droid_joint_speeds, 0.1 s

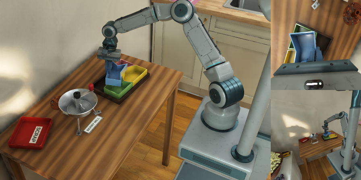R joints 33 48 46 83 -27 60 84, 651 -16 119, 3 16 -99, 93 36 9, 4. Torso joints 516. Base. Camera -60 1025 1051, 36 -67 -65, -88 -47 0

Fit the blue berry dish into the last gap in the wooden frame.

[-0.16, 0.10, -0.20, -0.30, 0.20, 0.03, 0.53, 1.00, 0.000, 0.000, 0.000, 0.00]
